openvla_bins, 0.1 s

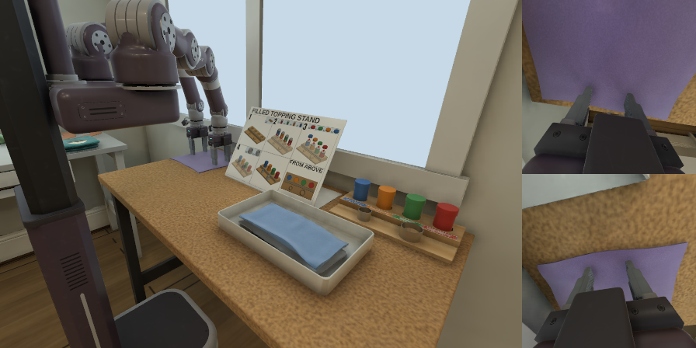R -181 -62 1154, -1 93 37, -70 25 -66, 60. L -313 -117 1283, -2 93 37, -70 25 -66, 60. Base. Camera 393, 2 -93 -37

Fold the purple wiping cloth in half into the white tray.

128 130 129 128 128 128 162 128 130 128 128 128 128 164 128 128 128
